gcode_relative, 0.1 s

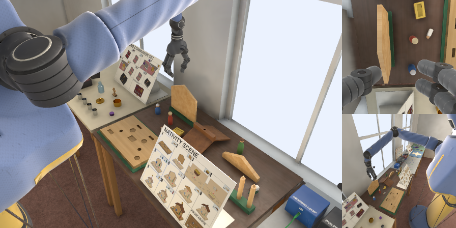R 886 -1 327, 0 1 -100, -94 34 0, 50, tips 0 -37 177, 15 36 178, -15 36 178. Base. Camera -199 -813 1048, 63 49 -60, 61 -79 -1

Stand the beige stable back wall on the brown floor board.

G91 G1 X9.2 Y-5.0 Z-9.3 A0.1 B0.1 C1.3 S40.4
M100 (thumb) 0.0 1.4 0.0
M100 (index) 0.0 -1.6 0.0
M100 (middle) 0.0 -1.6 0.0
